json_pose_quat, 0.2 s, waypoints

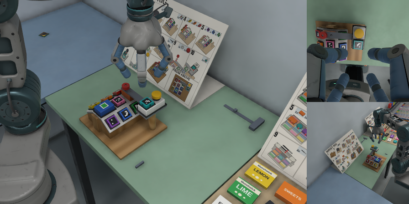R 439 -13 248, 0 0 -100, -65 -76 0, 60, tips 0 -40 157, 39 0 158, 0 39 158, -39 0 158. Base. Camera 16 -527 747, 49 55 -67, 74 -67 -1
{"arm": {"position": [0.439, -0.013, 0.248], "rotation": [0.001, -0.937, 0.349, 0.002], "gripper": 0.060, "thumb": [0.000, -0.040, 0.157], "index": [0.039, 0.000, 0.158], "middle": [0.000, 0.039, 0.158], "ring": [-0.039, 0.000, 0.158]}, "base": [0.000, 0.000, 0.000]}

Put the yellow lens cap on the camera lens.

{"done": true}
